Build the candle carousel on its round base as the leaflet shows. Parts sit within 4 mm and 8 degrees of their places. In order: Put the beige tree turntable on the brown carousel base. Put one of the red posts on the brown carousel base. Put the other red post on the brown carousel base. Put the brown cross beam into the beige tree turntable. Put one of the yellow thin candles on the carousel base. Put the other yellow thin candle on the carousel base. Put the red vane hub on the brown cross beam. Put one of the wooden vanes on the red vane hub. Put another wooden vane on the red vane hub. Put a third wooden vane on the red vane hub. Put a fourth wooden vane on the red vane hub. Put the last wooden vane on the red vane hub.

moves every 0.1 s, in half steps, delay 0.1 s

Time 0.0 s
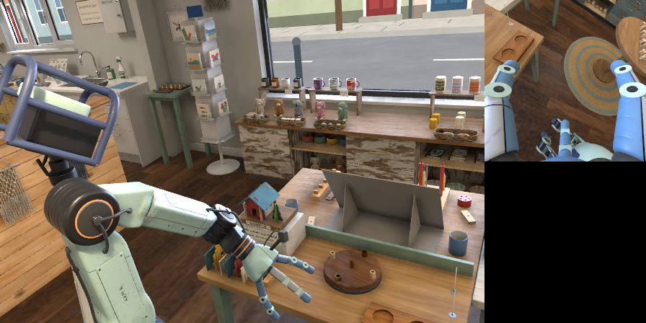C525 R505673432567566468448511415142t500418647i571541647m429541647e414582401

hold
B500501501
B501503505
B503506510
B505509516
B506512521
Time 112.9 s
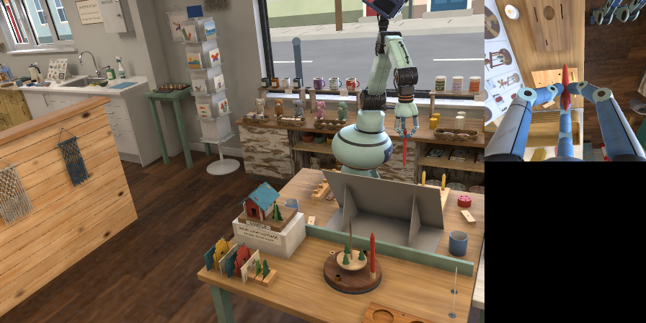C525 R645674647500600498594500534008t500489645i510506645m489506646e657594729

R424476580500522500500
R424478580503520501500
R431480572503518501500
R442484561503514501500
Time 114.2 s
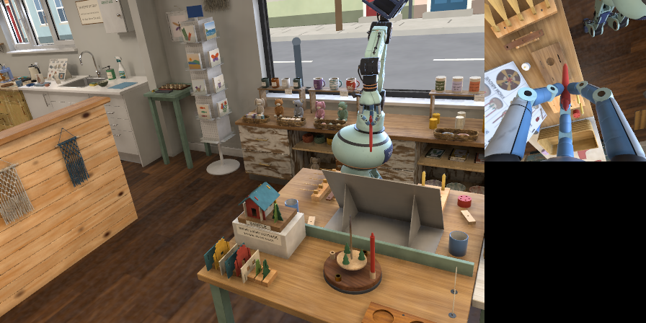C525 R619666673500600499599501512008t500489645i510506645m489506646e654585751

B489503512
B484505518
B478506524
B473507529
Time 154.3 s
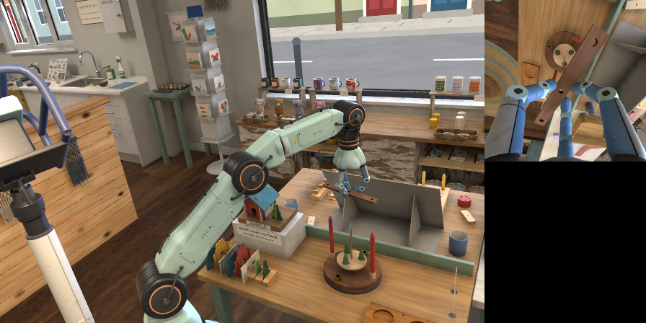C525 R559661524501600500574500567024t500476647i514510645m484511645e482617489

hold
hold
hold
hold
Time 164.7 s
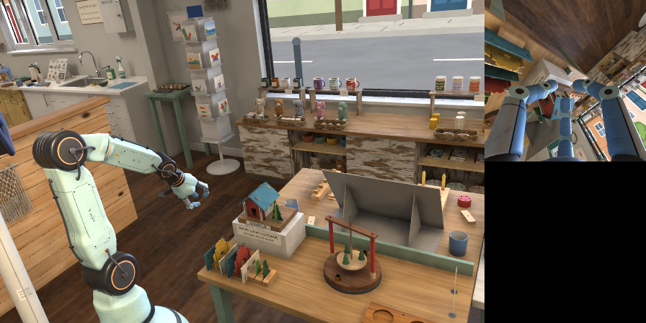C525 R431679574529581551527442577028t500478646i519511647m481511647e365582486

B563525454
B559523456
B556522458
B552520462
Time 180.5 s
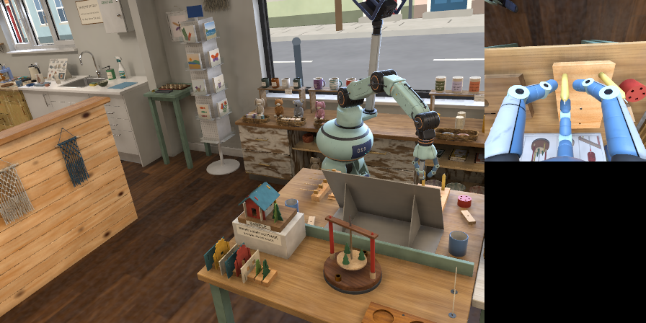C525 R667723639501600499541499409028t500478646i519511647m481511647e649636721

hold
hold
Rt500506500i495497500m505497500
Rt500502499i497498499m502498499
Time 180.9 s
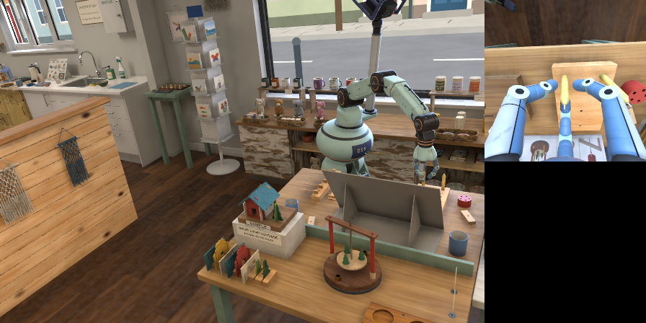C525 R667724639501600499541499409028t500478646i519511647m481511647e649637721

Rt500508497i490494495m510494495
Rt500504500i496497500m504497500
Rt500502501i498499501m501499501
Rt500501501i500500502m500500502
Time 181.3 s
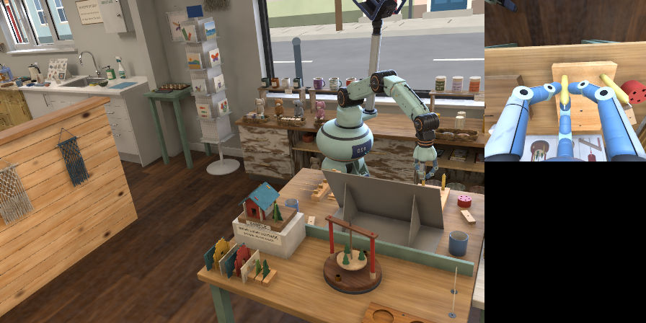C525 R667724639501600499541499409012t500485645i512507644m488507644e649637721

Rt500503501i498499501m503499501
Rt500505498i493496497m507496497
Rt500512494i484491491m515491491
Rt500516491i479488486m520488486
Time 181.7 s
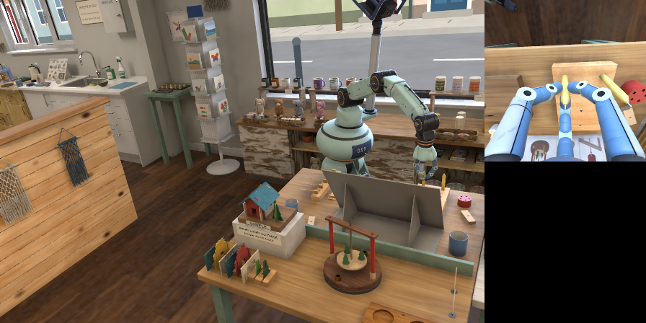C525 R667724639501600499541499409009t500487646i511506646m489506646e649637721

Rt500514492i482490487m518490488
Ri482490487
Rm517490488
Rt500514492i481490487m518489487
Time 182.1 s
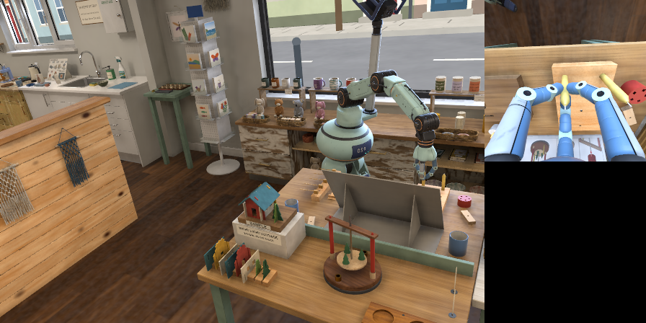C525 R667724639501600499541499409007t500488645i510505645m490506645e649637721

hold
hold
R500488500
R500476500
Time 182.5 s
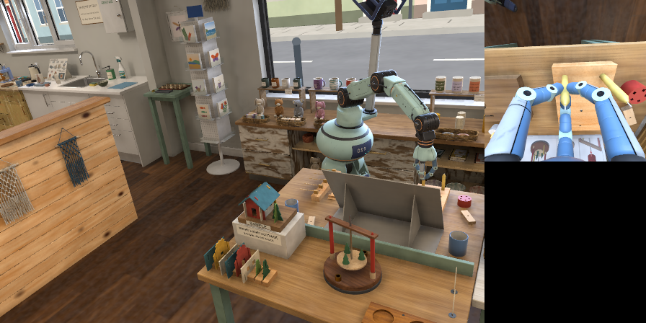C525 R667724639501600499541499409007t500488645i510505645m491506645e649637721

R500468500
R498466501
R491460509500504500500
R480454520500506500500t500515491i480490486m518488487
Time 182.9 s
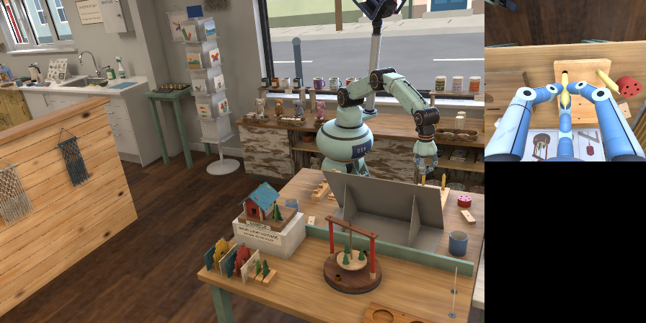C525 R666717639501600499541498409007t500488645i510505645m491506645e648634722

R461454539500510500500
R440458557501516502500
R426466570503520501500
R420474577502522499500
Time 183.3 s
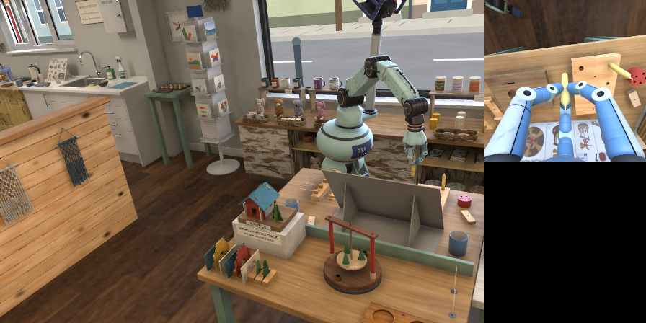C525 R658708647500600498534498406007t500488645i510505645m490506645e644620729

R419482580500524500500
R418486580501526502500
R418488580503530501500
R418490580503530501500
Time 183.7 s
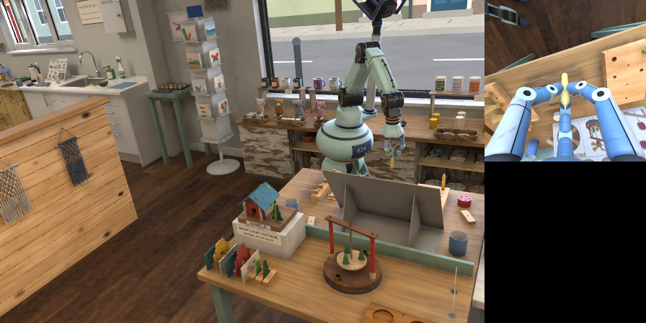C525 R640704664500600498516498401007t500488645i510505645m490506645e636604743

R418494580503530501500
R418496580503530501500
R417496579503532501500
R415496579501532502500
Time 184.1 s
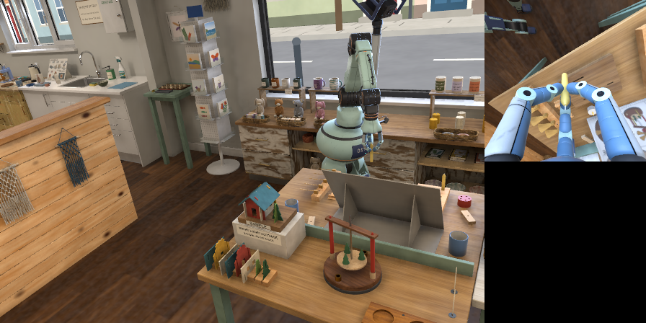C525 R622703681500600498493498400007t500488645i510505645m490506645e630595756

R416498581501532502500
R418498580503532501500
R417500579503530501500
R417500579501528502500
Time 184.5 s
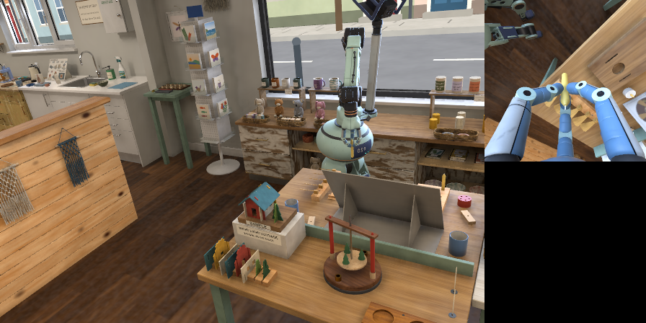C525 R601702701500600498467499406007t500488645i510505645m490506645e626589767

R417500579501526502500
R416500581503526501500
R417502579503524501500
R420502575501520502500
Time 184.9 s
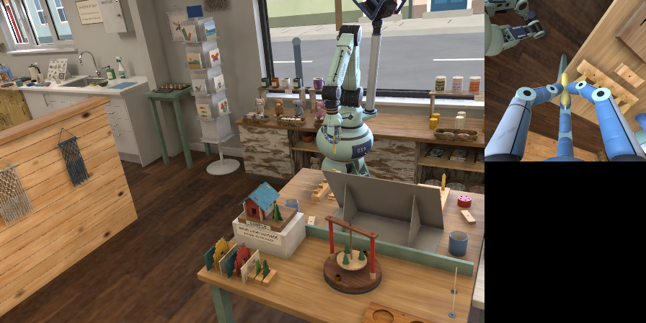C525 R583702719500600499449499414007t500488645i510505645m490506645e623586774

R430500564501516502500
R443500554503512501500
R458502538503508501500t500514492m517487487
R473502523
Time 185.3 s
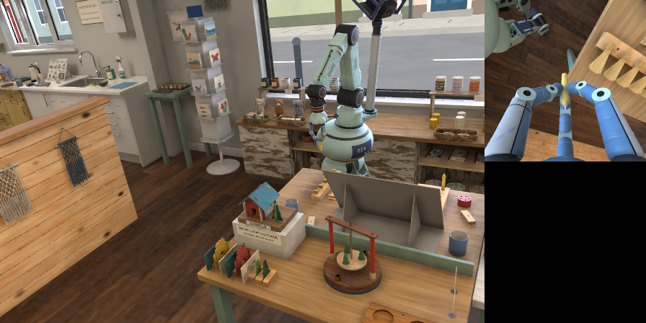C525 R570702731500600499440499420007t500488645i510505645m490506645e620586778

R487500510
hold
hold
hold
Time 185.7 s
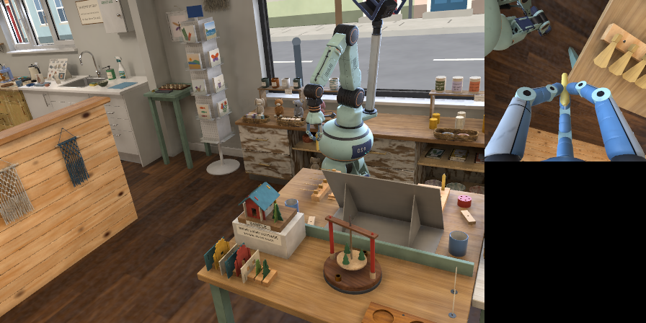C525 R566703734499600499439499421007t500488645i510505645m490505645e619586778

B499500501
B497498503
B494496507
B490495510
B486493514
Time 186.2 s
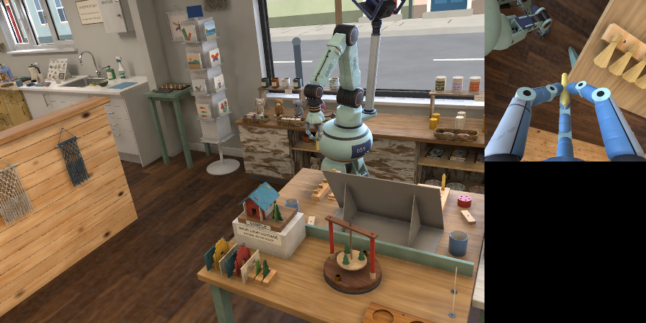C525 R566703734499600499439499420007t500488645i510505645m490505645e617586778

B483491517
B480490521
B476488524
B473486528
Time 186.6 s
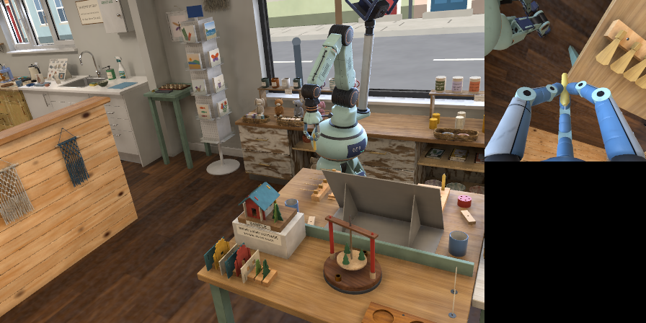C525 R563703736499600499443499417007t500488645i510505645m490505645e612586782

B470484531
B468483534
B465481537
B462479540
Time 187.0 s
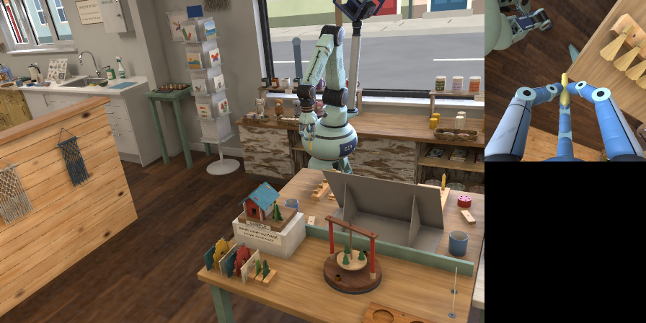C525 R557703737499600499451499413007t500488645i510505645m490505645e601586789

B459478543
B457477545
B454475548
B451473550
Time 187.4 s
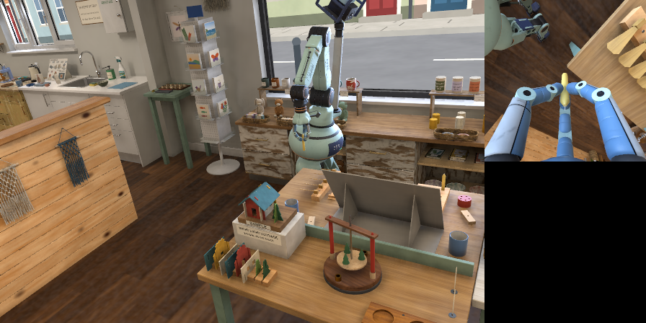C525 R549703739499600499461499408007t500488645i510505645m490505645e586586796

B449472553
B447470556
B446469557
B444468559
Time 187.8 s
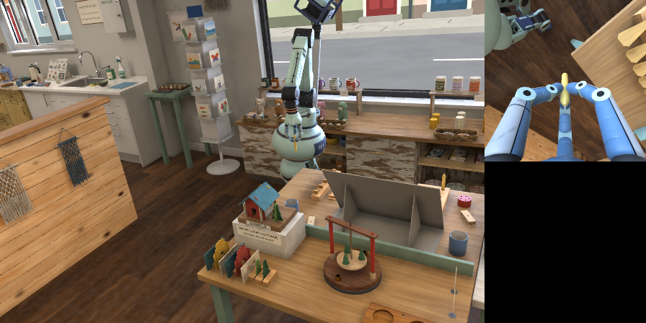C525 R538703740499600499476499403007t500488645i510505645m490505645e565586801

B442467561
B441466563
B439465565
B438465565
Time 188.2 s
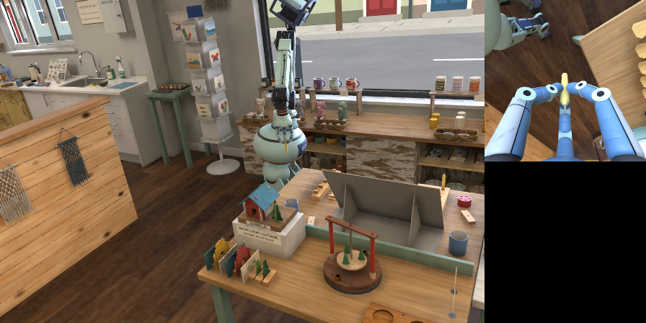C525 R524703738499600499497499400007t500488645i510505645m490505645e541586804

B438465566
B437464567
B436463569
B435462569
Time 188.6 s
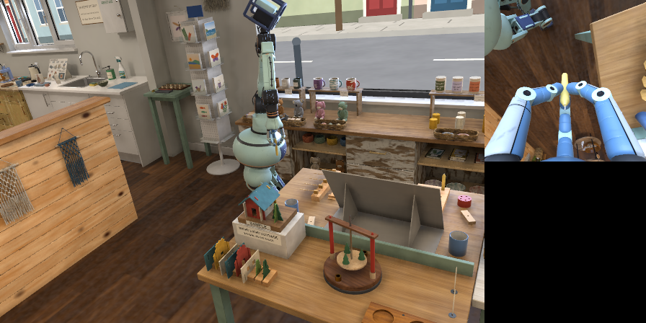C525 R512703734500600499517499401007t500488645i510505645m490505645e514586801

B434462569
B434462569
B434462570
B435463569
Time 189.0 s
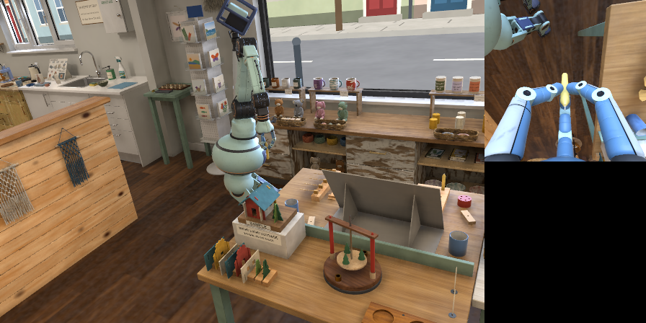C525 R499703726500600499537499407007t500488645i510505645m490505645e487586793

B436463569
B436463569
B436463568
B436463567
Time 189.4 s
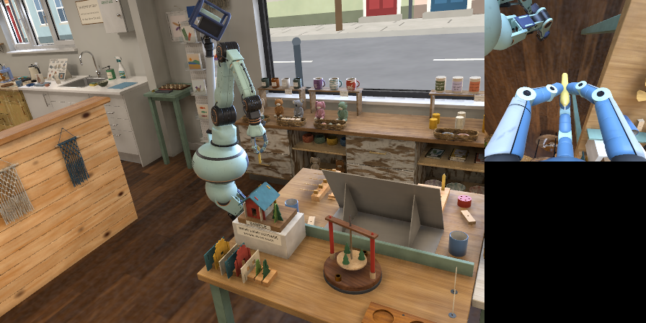C525 R489703716500600499556499417007t500488645i510505645m490505645e463586779

B437464566
B439465565
B441466563
B442467561
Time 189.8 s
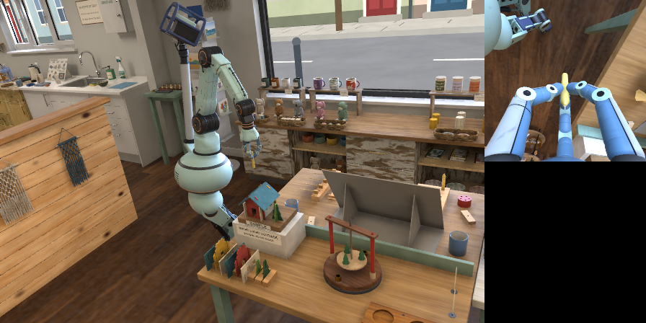C525 R480703705500600499572499430007t500488645i510505645m490505645e443586762

B442468560
B444469559
B447470557
B449472554
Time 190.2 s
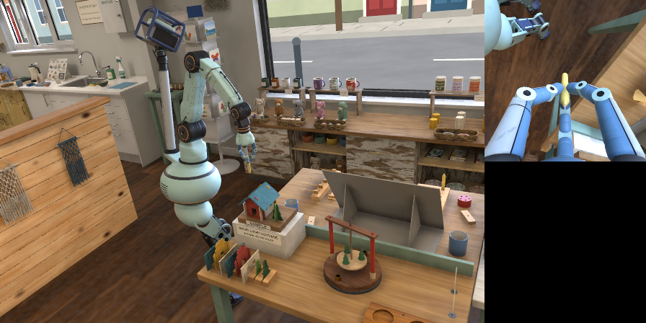C525 R475703693501600499583499445007t500488645i510505645m490505645e428586742

B451473551
B453474549
B456476546
B459477544
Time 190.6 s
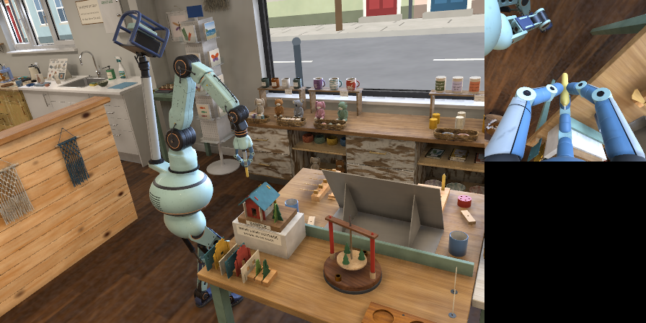C525 R473703683501600499591499459007t500488645i510505645m490505645e419586724

B461479541
B463480538
B466482535
B469484532
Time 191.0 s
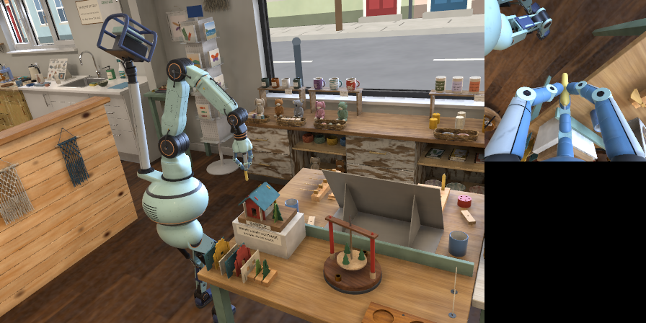C525 R472703674501600499595499470007t500488645i510505645m490505645e413586708

B472486529
B476487525
B479489522
B482491519
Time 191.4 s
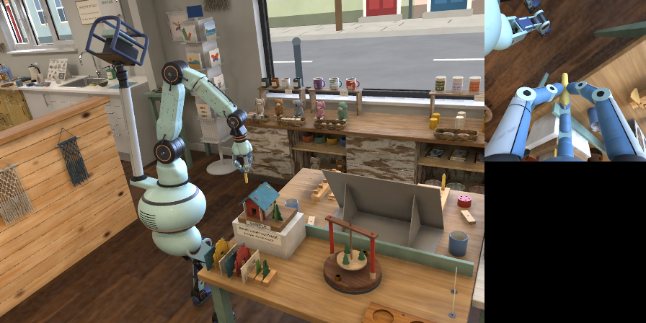C525 R472703668501600499598499479007t500488645i510505645m490505645e410586696

B485492515
B488494512
B492496508
B496498505
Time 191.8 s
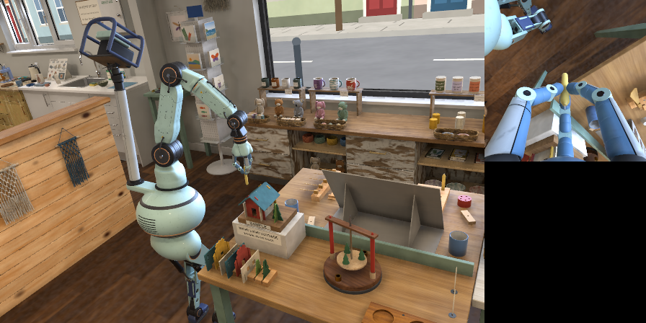C525 R472703665501600499599499484007t500488645i510505645m490505645e409586690

hold
hold
hold
hold
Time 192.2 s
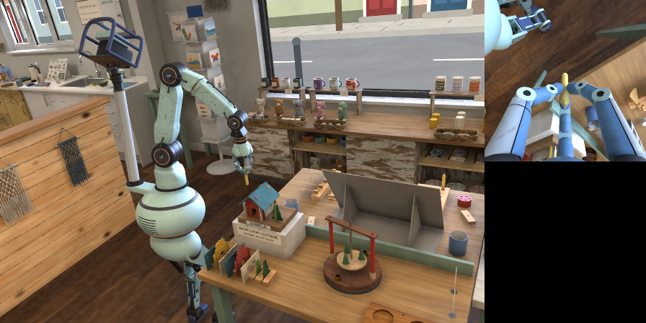C525 R473703665501600499599499485007t500488645i510505645m490505645e409586689

hold
B498500502
B495501505
B490502509
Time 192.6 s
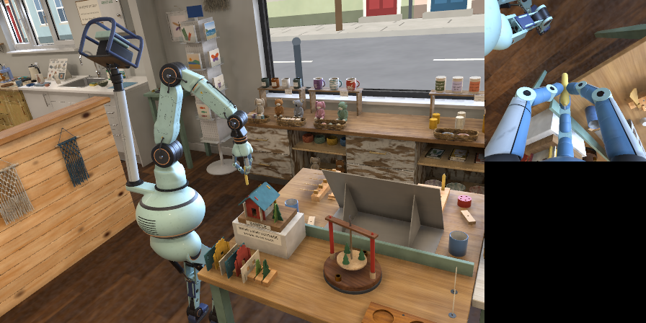C525 R473703665501600499599499485007t500488645i510505645m490505645e409586689

B485503514
B480504518
B475505522
B471506526
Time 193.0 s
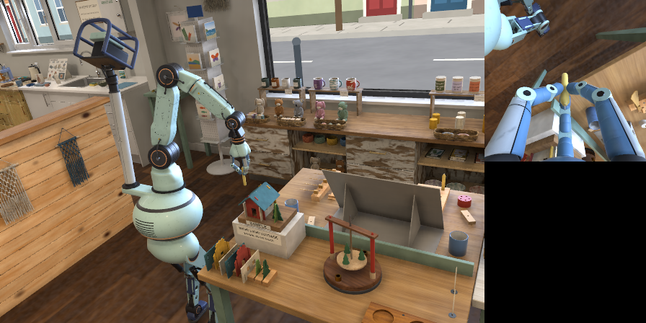C525 R469703664501600499599499489007t500488645i510505645m490505645e405586685

B467507530
B463507534
B458507537
B455508541
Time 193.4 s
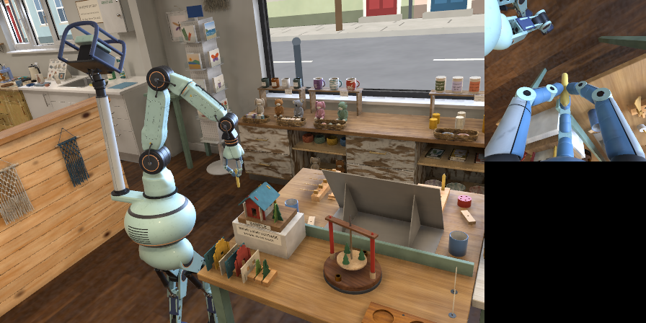C525 R461703661501600499600499498007t500488645i510505645m490505645e395586677

B451508544
B448509547
B445509550
B442510553
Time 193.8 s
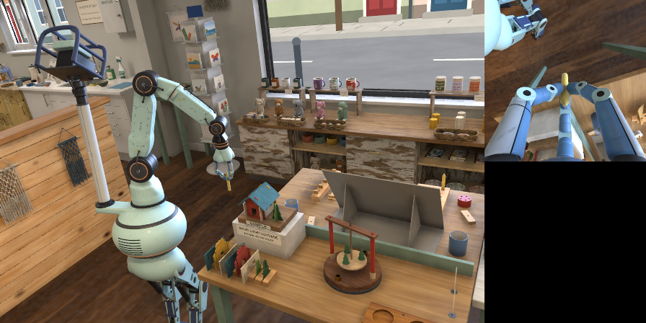C525 R450703655501600499599499511007t500488645i510505645m490505645e383586662

B439510555
B436510557
B433511560
B431511562
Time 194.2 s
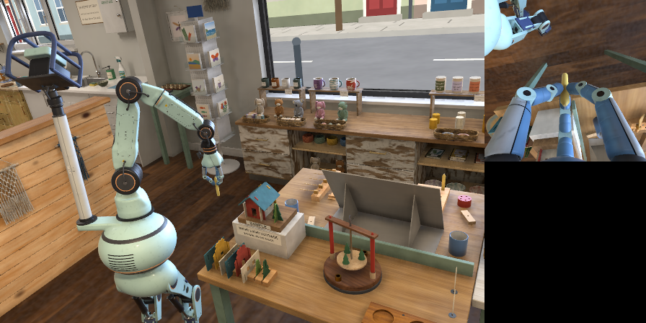C525 R438703646501600500596499527007t500488645i510505645m490505645e370586641

B430511564
B429511564
B427511566
B427511566
